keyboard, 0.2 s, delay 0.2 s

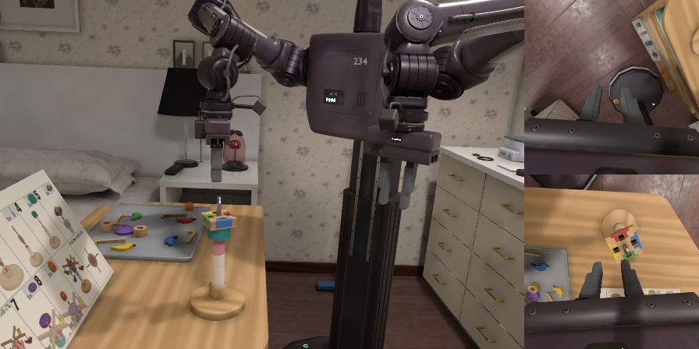R -87 227 857, 0 100 -1, 15 -1 -99, 26. L 235 212 684, 0 100 0, -77 0 63, 26. Base. Camera 520, 1 25 97, 100 -4 0

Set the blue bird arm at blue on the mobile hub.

R> a15 f22 w38 e12 x10 L> a1
